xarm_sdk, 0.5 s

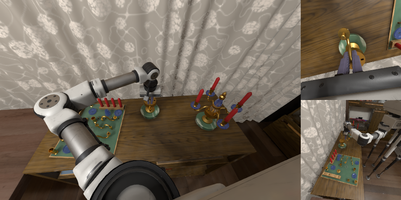R 675 -152 954, 8 -1 -100, 27 96 1, 8. Base. Camera 247 -23 1446, 66 -20 -73, -29 -96 0
arm.set_servo_cartesian([674.6, -152.0, 954.1, 179.5, 4.8, 164.1])
arm.set_gripper_position(65)
base.move(0.0, 0.0, 0.0)

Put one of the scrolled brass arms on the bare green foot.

arm.set_servo_cartesian([671.4, -152.4, 943.5, 180.0, 5.3, 164.2])
arm.set_gripper_position(3)
base.move(0.1, 0.0, 0.0)
